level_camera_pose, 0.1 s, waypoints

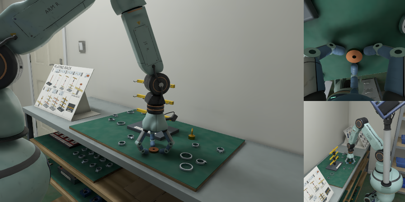R 20 345 674, 0 100 0, 9 0 -100, 46, tips 0 -31 133, 27 16 132, -27 16 132. Base. Camera 356, 1 23 97, 100 -4 0
R505586419500600500509500400046t500500500i500500500m500500500 B500500500

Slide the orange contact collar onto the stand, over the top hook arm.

Ri500499500m501500500
